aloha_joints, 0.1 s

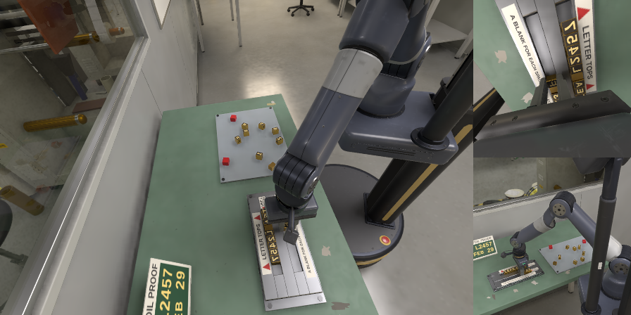R joints -65 57 75 0 48 -49, 281 473 27, 0 0 -100, 91 41 0, 20. Torso joints 527. Base. Camera 280 733 594, 27 -60 -75, -95 -30 -10
[-1.133, 0.996, 1.305, 0.000, 0.838, -0.855, 0.18, 0.527, 0.000, 0.000, 0.000]

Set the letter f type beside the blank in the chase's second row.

[-1.133, 0.997, 1.305, -0.002, 0.838, -0.854, 0.32, 0.527, 0.000, 0.000, 0.000]
